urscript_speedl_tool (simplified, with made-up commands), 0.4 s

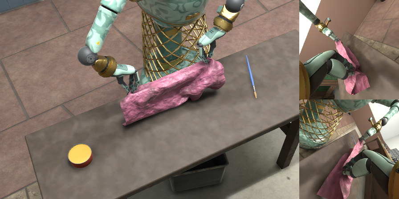R -124 845 776, 11 98 -17, 90 -3 43, 0, tips 13 31 105, 18 42 105, 4 40 105. L 133 844 899, 4 98 -17, 90 3 43, 0, tips 10 -33 104, 18 -40 105, 3 -43 107. Camera 1432, -6 76 65, 100 7 0

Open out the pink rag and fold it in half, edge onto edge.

right: speedl(in_tool([-0.081, -0.003, 0.125, -0.01, -0.11, 0.00]), a=5)
right: rq_move(255)
right: set_thumb([0.000, 0.000, 0.000])
right: set_index([0.000, 0.000, 0.000])
right: set_middle([0.000, 0.000, 0.000])
left: speedl(in_tool([-0.085, 0.003, 0.122, 0.00, 0.00, 0.00]), a=5)
left: rq_move(255)
left: set_thumb([0.000, 0.000, 0.000])
left: set_index([0.000, 0.000, 0.000])
left: set_middle([0.000, 0.000, 0.000])
